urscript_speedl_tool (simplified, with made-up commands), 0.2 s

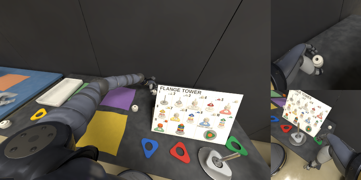R 537 396 -28, -30 95 1, 0 -2 100, 96, tips 16 -12 123, 24 105 124, 7 106 125, -10 41 66, -22 39 59. L 169 558 607, 38 90 -22, -51 0 -86, 67, tips 15 -6 125, 24 -88 125, 6 -88 125, -10 -40 66, -22 -39 60. Base. Head 30 42. Camera 586, 0 67 74, 100 0 0

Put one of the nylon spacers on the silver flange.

right: speedl(in_tool([-0.035, -0.096, -0.084, 0.18, -0.27, -0.50]), a=5)
right: rq_move(0)
right: set_thumb([0.000, 0.000, 0.000])
right: set_index([0.000, 0.000, 0.000])
right: set_middle([0.000, 0.000, 0.000])
right: set_ring([0.000, 0.000, 0.000])
right: set_little([0.000, 0.000, 0.000])
left: speedl(in_tool([-0.009, 0.002, 0.010, 0.00, 0.00, 0.00]), a=5)
left: rq_move(75)
left: set_thumb([0.000, 0.000, 0.000])
left: set_index([0.000, 0.000, 0.000])
left: set_middle([0.000, 0.000, 0.000])
left: set_ring([0.000, 0.000, 0.000])
left: set_little([0.000, 0.000, 0.000])
set_base([0.000, 0.000, 0.00])
set_head([0.00, 0.00])
